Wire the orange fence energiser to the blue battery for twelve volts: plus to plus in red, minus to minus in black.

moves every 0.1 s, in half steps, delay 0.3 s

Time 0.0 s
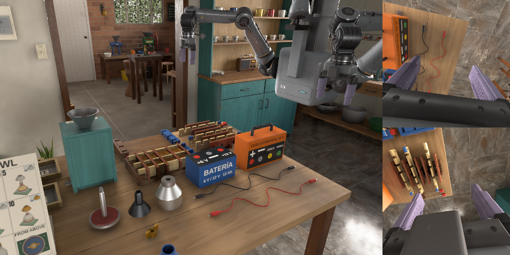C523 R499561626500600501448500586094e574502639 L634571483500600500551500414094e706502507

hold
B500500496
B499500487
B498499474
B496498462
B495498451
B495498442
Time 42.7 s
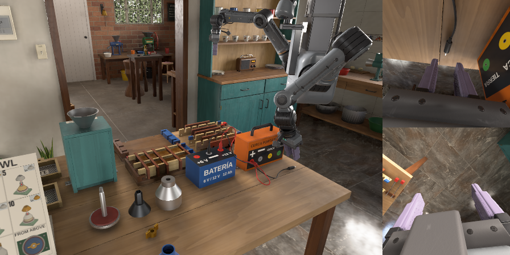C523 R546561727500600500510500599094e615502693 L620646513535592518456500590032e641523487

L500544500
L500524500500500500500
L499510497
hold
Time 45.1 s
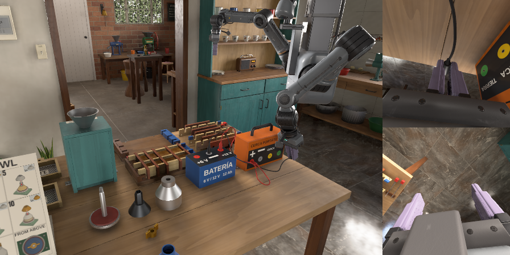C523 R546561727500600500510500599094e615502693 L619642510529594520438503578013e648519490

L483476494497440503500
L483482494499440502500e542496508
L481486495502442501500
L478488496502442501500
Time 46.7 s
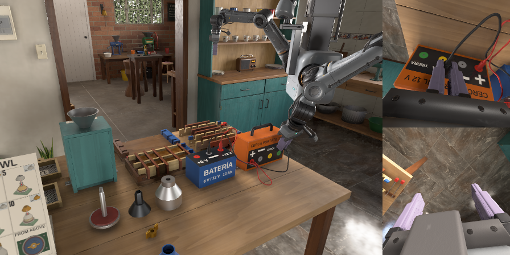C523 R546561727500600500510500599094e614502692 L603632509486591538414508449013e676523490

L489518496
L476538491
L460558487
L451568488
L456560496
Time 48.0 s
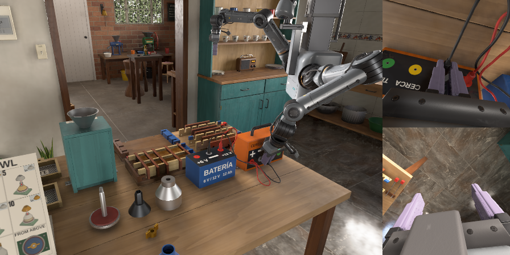C523 R546561727500600500510499599094e614502692 L588651510487592538414508449013e658540479

L478498541509502505500
L479498539
L483498532
L491500518505502504500
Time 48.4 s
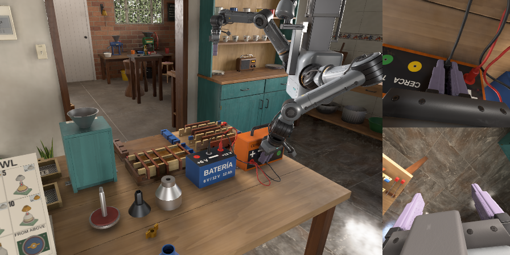C523 R546562726501600500510500599094e614502692 L587651513486591538414508450013e657542478

L498500506504500501500
L499500504502500501500
hold
hold
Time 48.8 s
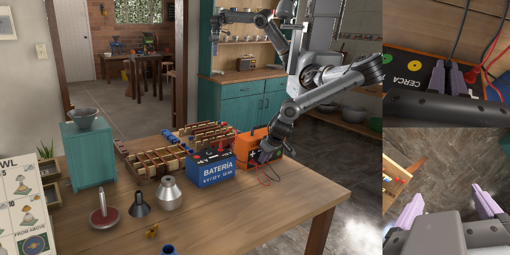C523 R546561726500600500510500599094e614502692 L587651513486592538414508450013e656542478

L499500502500500500500
hold
hold
hold
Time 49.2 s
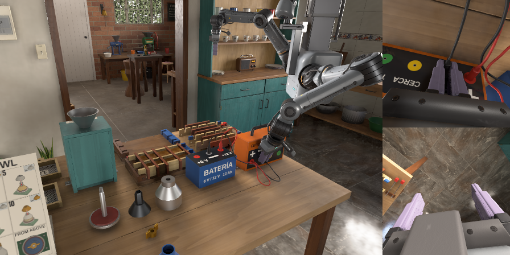C523 R546561727500600500511500599094e614502693 L587651513487592538414508450013e656541478

L500500500500500500519
hold
hold
hold
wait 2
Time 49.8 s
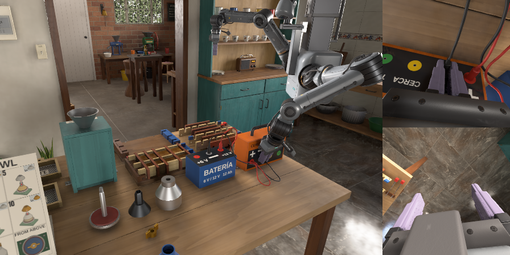C523 R546561727500600500510500599094e614502692 L587651513487592538414508450013e657541478

L501496498
L502484494502500501500
L505464487
L510440474
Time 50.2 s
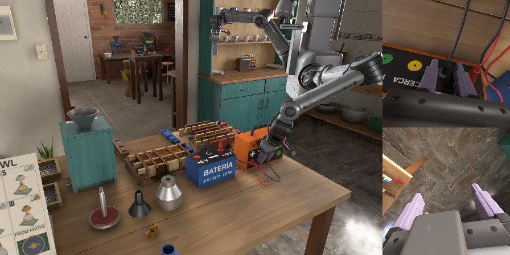C523 R546561727500600500510500599094e614502692 L587651513487592538414508450032e657541478

L513418466
L515406465
L514404469
L511408472
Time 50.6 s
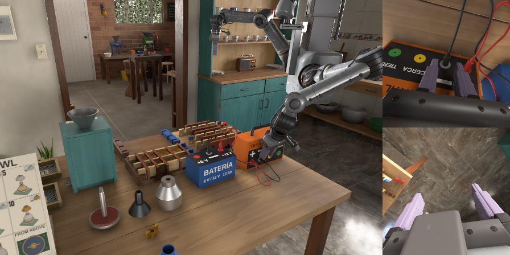C523 R546561727500600500510500599094e614502692 L588641508486591538414508450032e661536480

L509420476
L506444483
L503466493
L501486498
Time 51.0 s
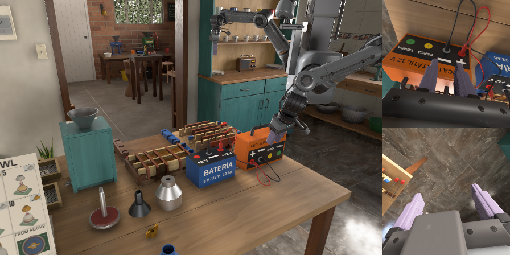C523 R546561727500600500510500599094e614502692 L591620502486591538414508450032e671525487

hold
hold
hold
hold
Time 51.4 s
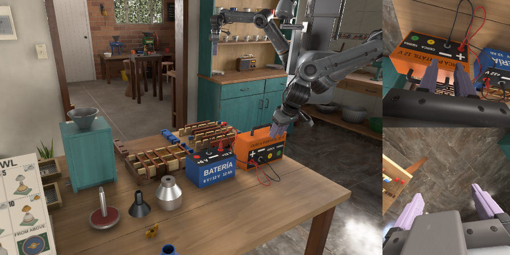C523 R546561727500600500510500599094e614502692 L592613500486591538414508450032e673521491

hold
hold
hold
hold
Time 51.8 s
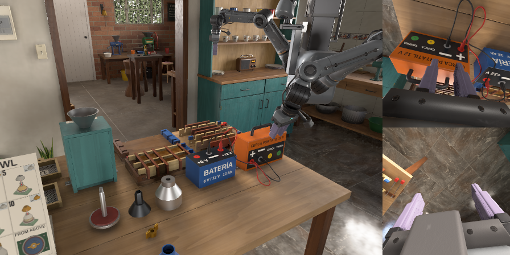C523 R546561727500600500510500599094e614502692 L592614500486591539414508450032e673521490

hold
hold
hold
hold
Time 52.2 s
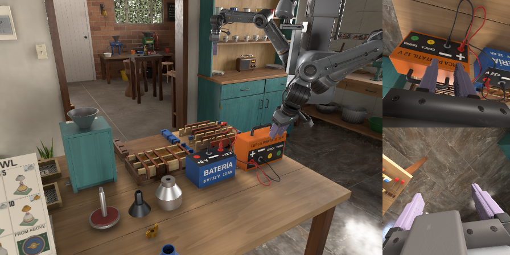C523 R546561727500600500510500599094e614502692 L592614500486591539414508450032e673521490

done
